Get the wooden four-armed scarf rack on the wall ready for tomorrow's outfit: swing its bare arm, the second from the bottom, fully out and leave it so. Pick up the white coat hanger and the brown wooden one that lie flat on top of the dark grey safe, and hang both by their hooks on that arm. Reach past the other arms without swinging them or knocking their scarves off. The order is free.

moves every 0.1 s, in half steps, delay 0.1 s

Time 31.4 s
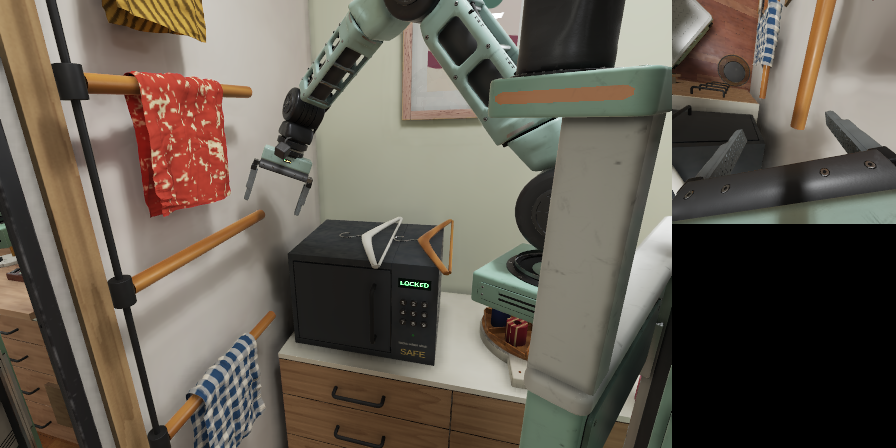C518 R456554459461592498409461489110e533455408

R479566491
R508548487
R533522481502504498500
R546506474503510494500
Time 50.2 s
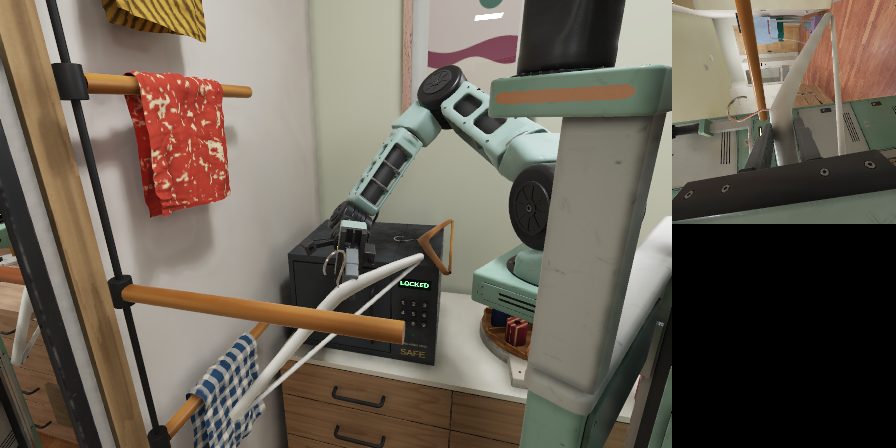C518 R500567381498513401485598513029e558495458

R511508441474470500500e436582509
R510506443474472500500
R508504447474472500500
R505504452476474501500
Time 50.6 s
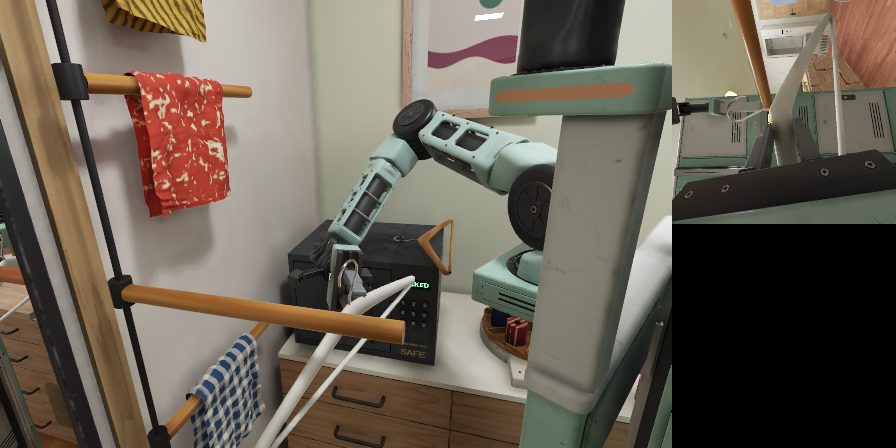C518 R503569370519494402485598491029e545511460

R502502460482478501500
R502498470486486500500
hold
R501498492496498499500
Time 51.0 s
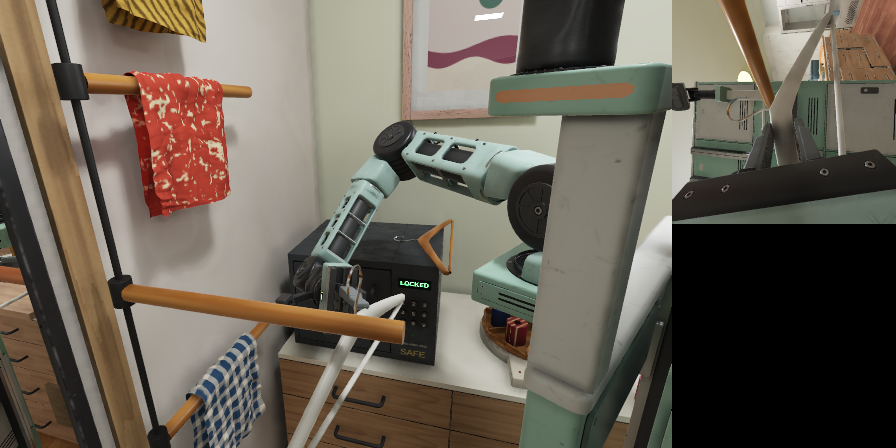C518 R503569363532482407487596476029e533522457

hold
hold
R491494480
R481492461
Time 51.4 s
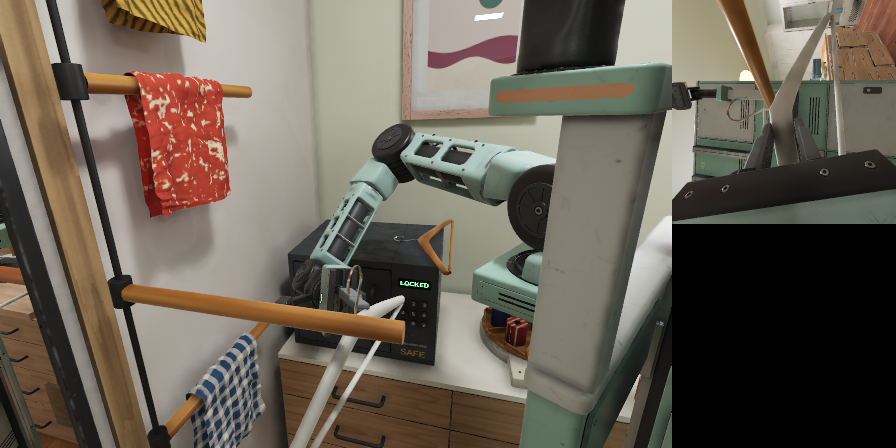C518 R503569363532481407487596476029e533523457

R477492450
R477496452e468514483
R481504461500500500500e474520486
R488512472e479522489
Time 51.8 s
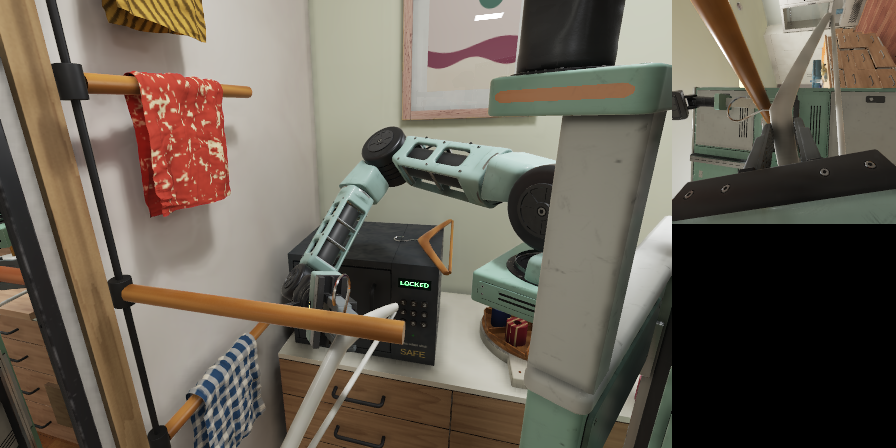C518 R498568354533481407487596476029e527524454

R493516481e485522492
R496516487
R495516489
R497518490
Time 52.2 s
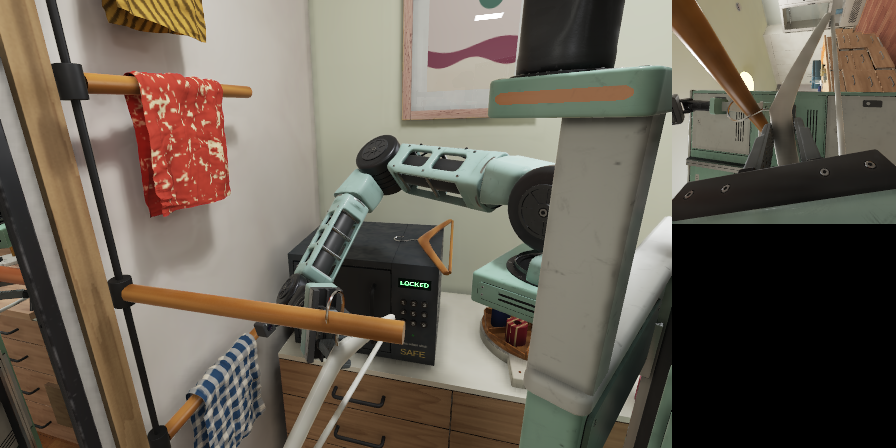C518 R497572350533481407488596476029e523529452

R499520492
R501520494
R501512496
R501504496
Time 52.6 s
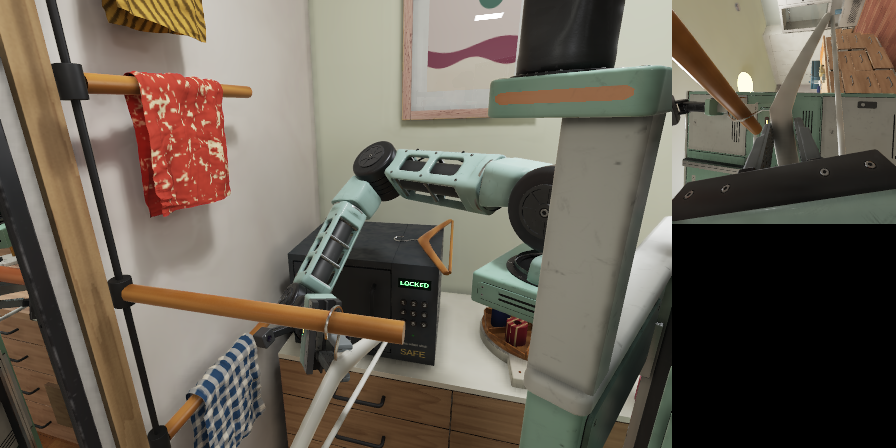C518 R496576349533481407488596476029e522532451

hold
R500500498
R500500498502500498531
hold
hold
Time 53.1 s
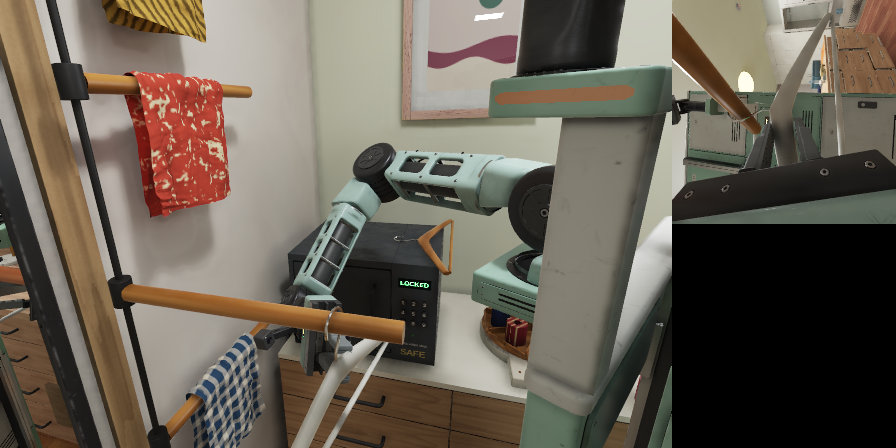C518 R496576349533480408488596475029e521533451

hold
hold
hold
R498500500
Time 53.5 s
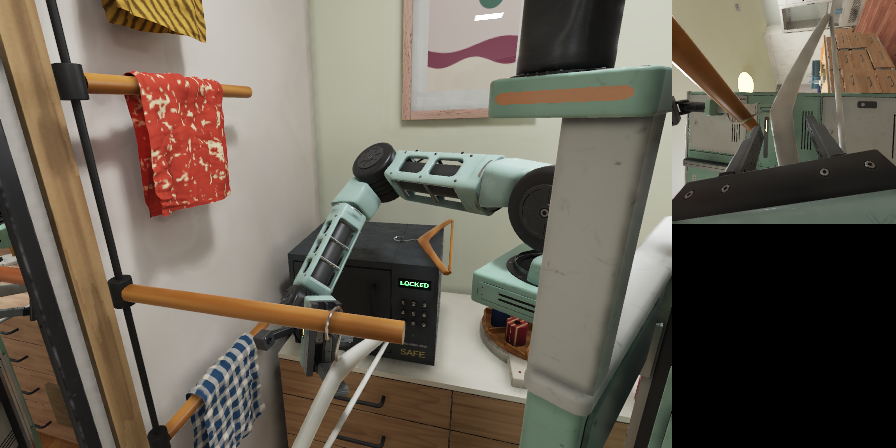C518 R496576349533480408488596475060e521532451

R486502516
R473506534502502500500
R471508544508508497500
R475508545517516494500e530468518
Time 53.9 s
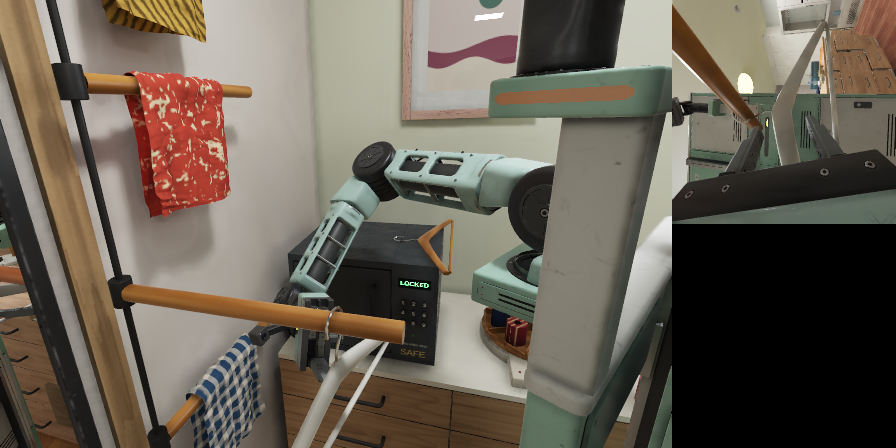C518 R492577354532481407488596477060e521532451

R483508548523522491500e545452525
R491508551528526490500e555440526
R498508554528526488500
R502504557528528488500
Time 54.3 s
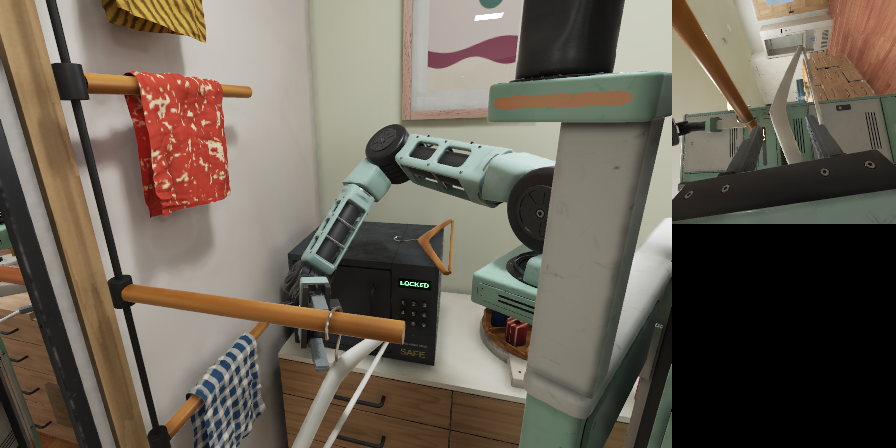C518 R489579364516496401492600495060e529523455

R506506559528528488500
R510504560528526490500
R513504561528526490500
R517504563528526490500
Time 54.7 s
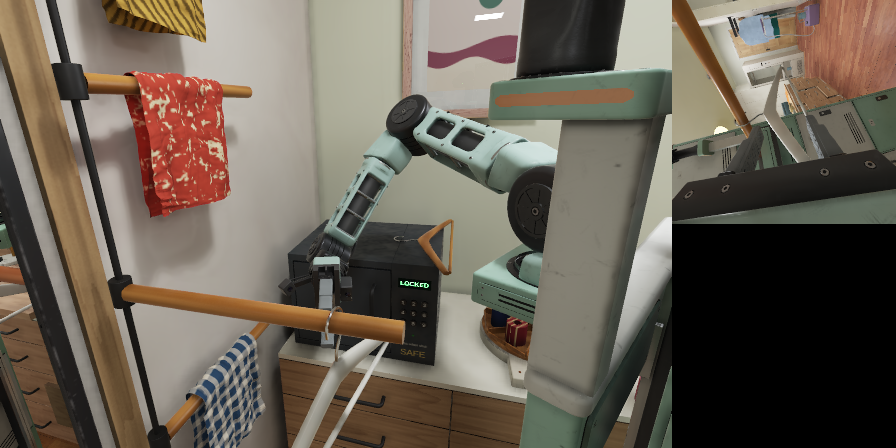C518 R490580377497515401501599515060e541509458

R521504566528528488500e562426493
R523502566528526488500e562430489
R527502567528526488500
R528502569528526488500
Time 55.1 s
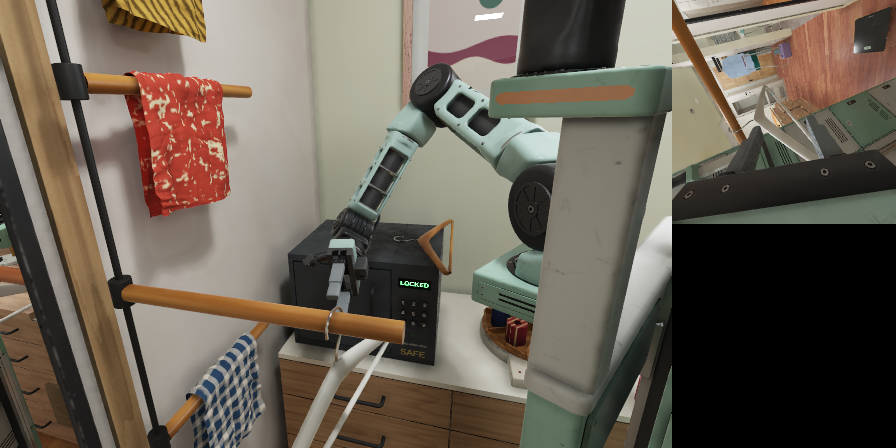C518 R494581391481535408513593533060e553494457

R530502569528528488500
R532500569528528488500
R532500569528526488500
R534500570528526490500
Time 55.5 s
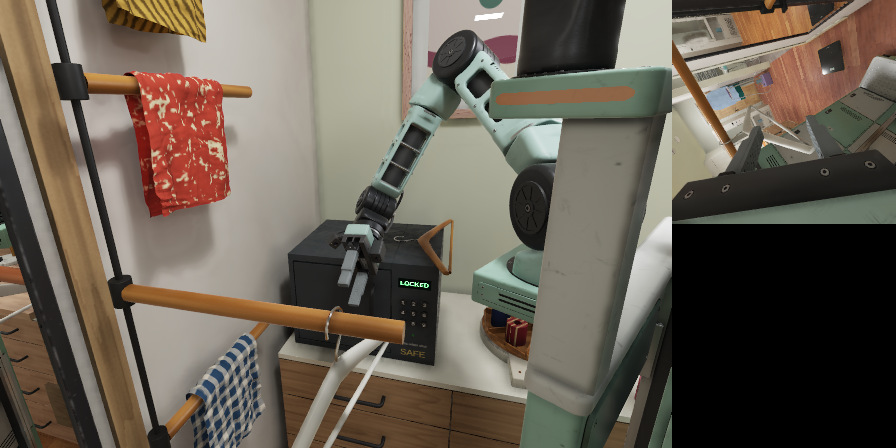C518 R500582406467554423529584546060e564480451

R536500570528526490500e540448461
R538498572528528488500e538450461
R538498570528528488500
R540498570528528488500
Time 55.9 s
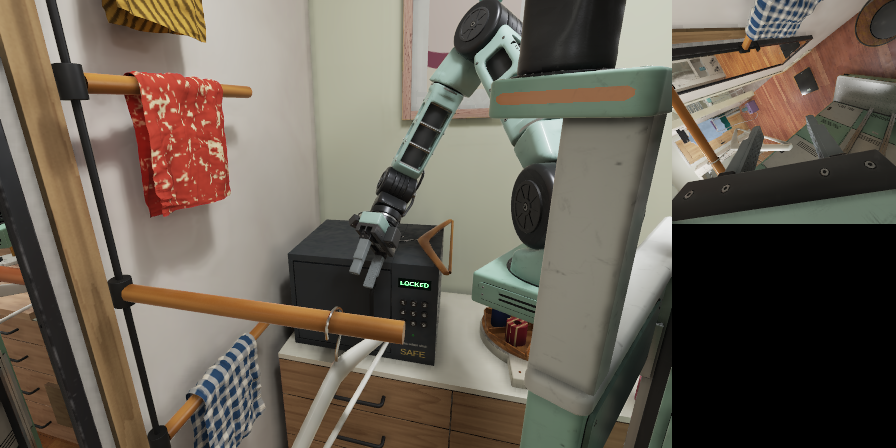C518 R507582421459570442544571555060e572468443

R542496571528528488500
R540494570528528488500
R542494571528528488500
R543494569526528490500
